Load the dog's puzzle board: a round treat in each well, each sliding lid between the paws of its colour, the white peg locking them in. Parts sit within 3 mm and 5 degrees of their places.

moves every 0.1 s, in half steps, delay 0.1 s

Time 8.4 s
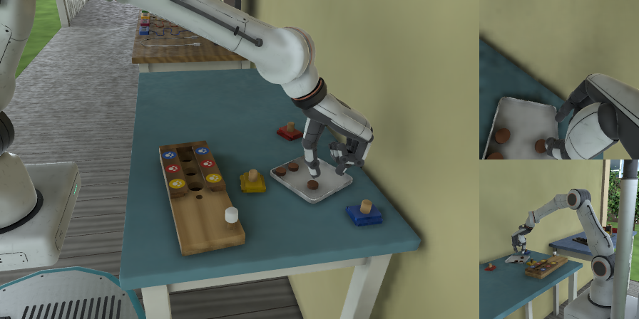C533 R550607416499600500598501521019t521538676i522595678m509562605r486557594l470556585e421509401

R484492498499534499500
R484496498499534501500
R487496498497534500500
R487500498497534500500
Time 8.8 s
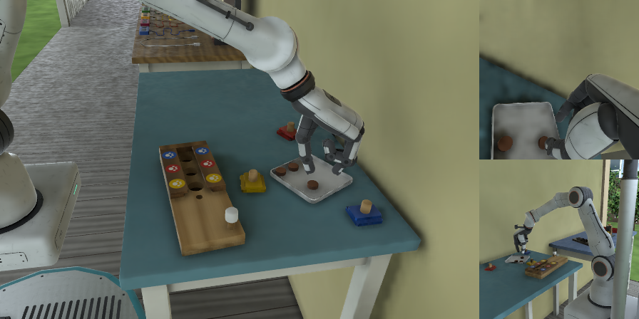C533 R547605415499600501600501496020t521538676i522595678m509562605r486557594l470556585e417506404

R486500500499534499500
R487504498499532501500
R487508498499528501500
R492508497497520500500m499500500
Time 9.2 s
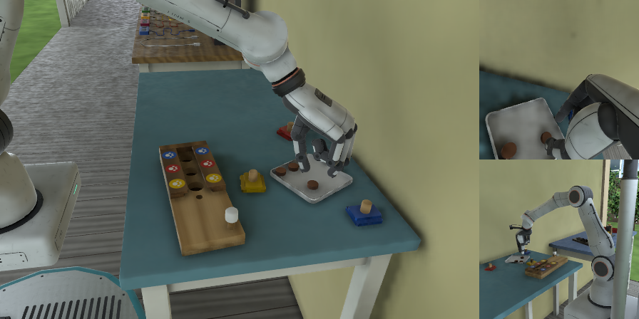C533 R545606415500600501596501471020t521538676i522595678m509562605r486557594l470556585e415506406

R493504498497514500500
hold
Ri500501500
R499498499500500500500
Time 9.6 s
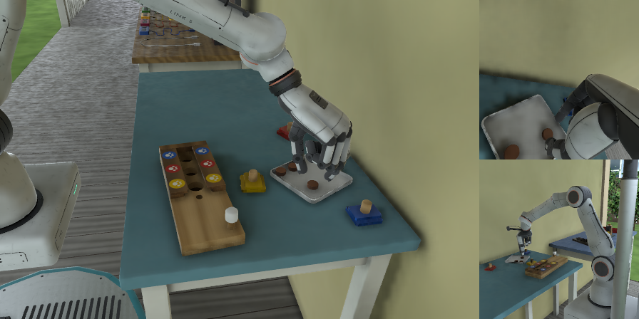C533 R544607415500600499592500460020t521537676i522595678m508562605r486557594l470556585e416506408

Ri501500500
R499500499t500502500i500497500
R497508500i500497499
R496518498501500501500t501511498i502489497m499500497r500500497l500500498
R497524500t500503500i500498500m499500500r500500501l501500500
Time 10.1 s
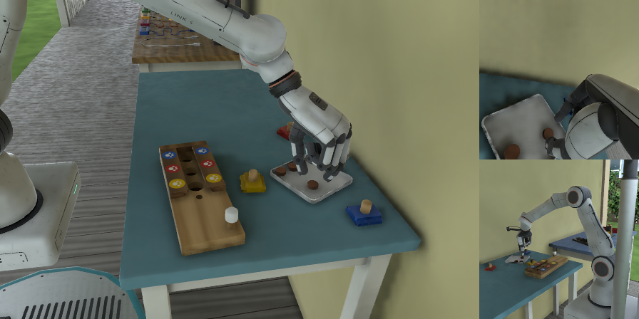C533 R543609415499600500592500460016t521540676i523592678m508562605r486557594l470556585e416506408

R499524499t501507499i501494499m499500499r500500499l501500499
R497522500t499497501i499504501m500500502r500500501l500500501
R499516499t500502500i500498500m500500501
R499508499t501511497i502490497m500500497r500501497l500500497
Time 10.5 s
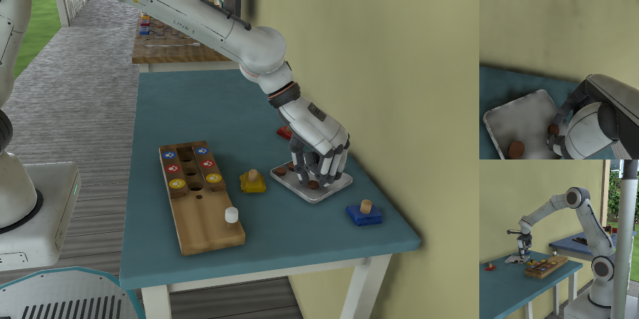C533 R543614415499600500592501460009t522544676i524589677m507562605r486557593l470556584e418507408

Rt500501500i500502500m500500501r500500501l501500500
Rt500503500i499500500m500500499r500500499l501500499
Rt500504499i499498499m501500495r500500496l501501496
R496502498t500505499i499495499m501500495r500500496l501501496
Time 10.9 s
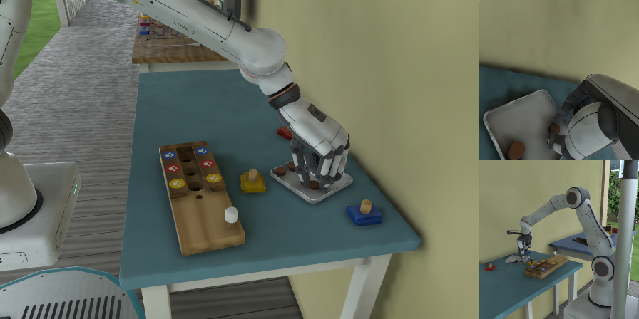C533 R543614415499600500592501460006t522547676i524588677m508562603r486557592l470556583e418507408

R496498498t500503499i499497499m501500496r500500496l501501496
R497494497t500501500i499499500m500500496r500501496l500501497
R499494499t500500501i499500500m500500496r500501496l500501497
Rt500496501i499504501m500501497r499501497
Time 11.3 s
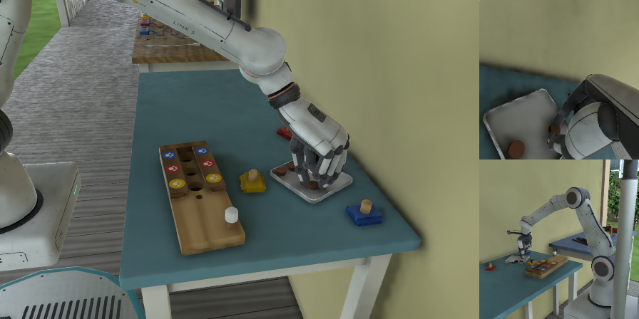C533 R543614415499600500592501460006t521547676i523587677m509562597r486558586l470557577e418507408

Ri499504501m500500502r499500502l500499502
Rt500496500i499502501m500499505r500500505l500498504
Rt500497500i499501500m500499509r500499509l501498507
R500502497m500500508l501499506
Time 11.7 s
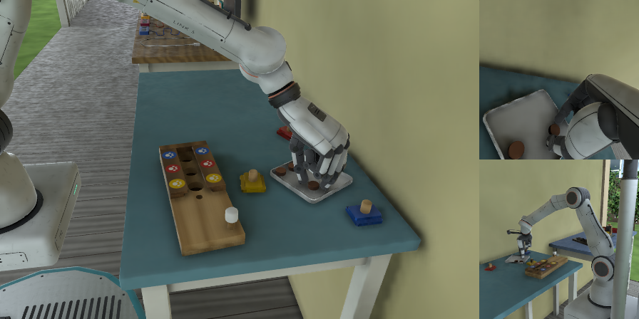C533 R543614415499600500592501460012t521543676i522591678m509561599r486558589l469556580e418507408

R502506496m500500503r500500503l500500503
Rm500501502r500500501l500500501
R499504499t500503500i500499500m500501500
Rt501508498i501495499m500501498r500500497l501500498
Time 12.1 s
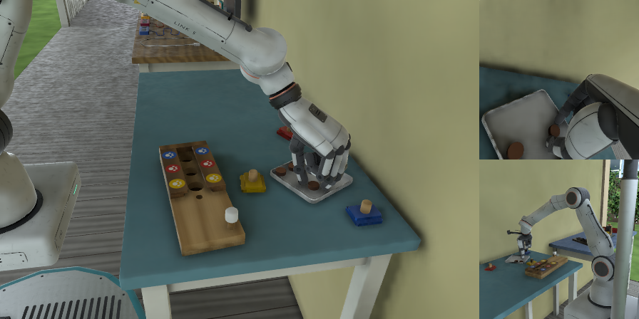C533 R544614415499600500592501460013t521541677i522591677m509562605r486557594l470555584e419507408

Rt501512497i501491498m500500495r500500496l501501496
Rr500500496
Rt500505499i501495499m500500495r500500496l501501496
Ri501495499m500500496r500500496l501501497
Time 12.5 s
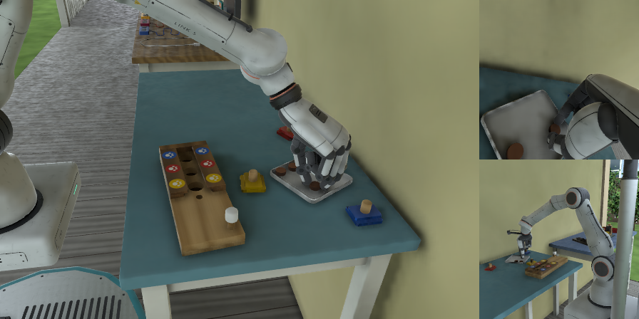C533 R544614414499600500592501460005t522548675i522587677m509562600r486557589l470556580e419507408

Rt500505499m500500496r500501496l501501497
Rt500506499i500494499m500500496r500501496l500501497
Rm500500496r500501496l500501497
Rt501506499m500500496r499501496l500501497
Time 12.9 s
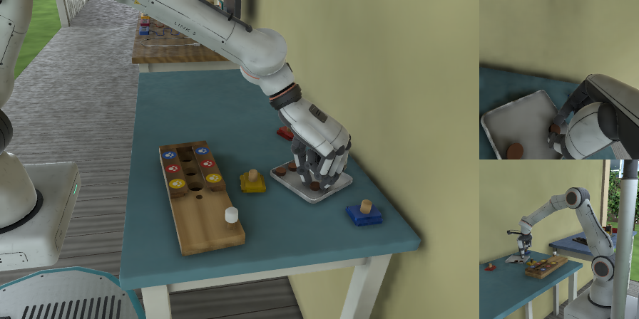C533 R544614414500600500592500460004t522549675i522586677m510562594r486558584l470558576e419507408

R496500498t501507498i501493498m500501496r499501497l500501497
R494488500r499502498
R490472501m500501498r500502498l500501499
R470454506500508500500t500503499i500496499
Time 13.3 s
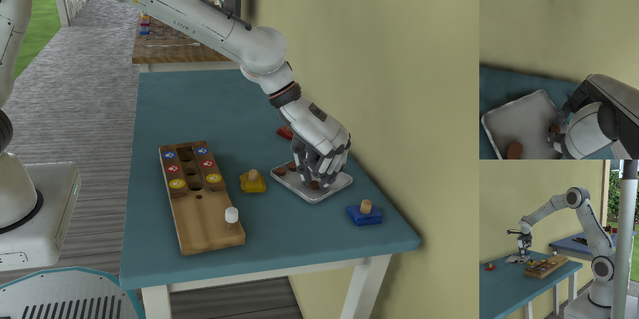C533 R543613414499600500592501460004t522549675i522586677m510563590r486559580l469559573e418507408

R445448514500518500500t500501500i500498500m499500501r500501500l500500501
R420456521500526500500m499499503r500500502l501499502
R407470525500532503500t500503500i500496499
R402482525500534503500t501504499m500500501
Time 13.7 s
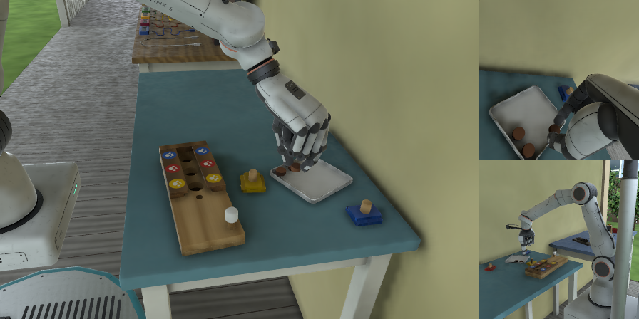C533 R530603418500600500584500446005t522549676i522587678m509563591r486560581l469559574e407502408

R400488526500534503500t501505498i501494498m500501499r499501499l500500499
R398492526500534503500t500506498i501493498m500501498r499501498
R398496526498534504500t500507498i501493498
R395500526498534504500l500501499
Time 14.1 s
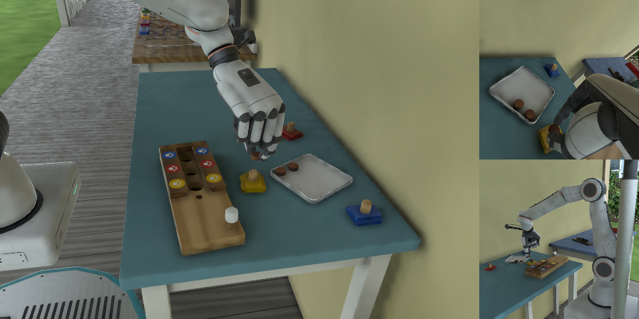C533 R508601423501600501568500426004t522549676i522586677m509563590r485561581l469559573e394498408

R399500525500534503500r500501499
R400500526501534504500i501493498
R399500527500534506500m500501499
R405508525500532506500
